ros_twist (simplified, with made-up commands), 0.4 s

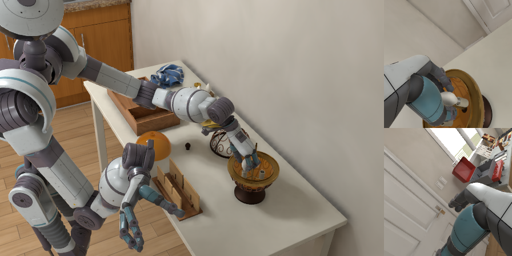R 488 -586 481, 69 -68 -24, -70 -72 0, 119, tips 21 -14 152, 30 130 154, 6 130 155. L 792 14 191, 19 21 -96, -70 71 1, 31, tips 21 -32 153, 34 -84 154, 9 -84 154. Base. Camera 558 -1369 1379, 1 80 -59, 100 1 2

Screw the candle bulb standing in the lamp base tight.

right_twist: {linear: {x: 0.000, y: 0.000, z: 0.000}, angular: {x: 0.00, y: 0.00, z: 0.00}}
right_gripper: {position: 0.119}
right_thumb: {thumb_x: 0.000, thumb_y: 0.000, thumb_z: 0.000}
right_index: {index_x: 0.000, index_y: 0.000, index_z: 0.000}
right_middle: {middle_x: 0.000, middle_y: 0.000, middle_z: 0.000}
left_twist: {linear: {x: 0.003, y: -0.002, z: 0.001}, angular: {x: 0.09, y: -0.08, z: 1.17}}
left_gripper: {position: 0.016}
left_thumb: {thumb_x: 0.003, thumb_y: -0.033, thumb_z: -0.008}
left_index: {index_x: -0.003, index_y: 0.013, index_z: -0.001}
left_middle: {middle_x: 0.000, middle_y: 0.014, middle_z: -0.004}
cmd_vel: {linear: {x: 0.000, y: 0.000}, angular: {z: 0.000}}
